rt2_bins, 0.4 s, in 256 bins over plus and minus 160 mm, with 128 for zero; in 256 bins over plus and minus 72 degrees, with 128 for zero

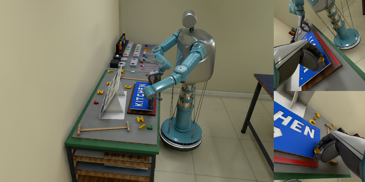R 376 84 896, 2 -2 -100, 84 -55 3, 18, tips 11 30 123, 23 63 125, 5 63 124. L 450 469 896, 0 -4 -100, 19 98 -4, 18, tips 16 -30 124, 24 -63 125, 5 -64 124. Base. Camera 686 1811 1820, -8 -86 -50, -100 8 2

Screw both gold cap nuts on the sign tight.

0 126 126 127 129 128 129 248 128 128 128 128 128 128 128 128 128 128 128 128 128 128 128 247 128 128 128 128 128 128 128 128 128 128 128 128
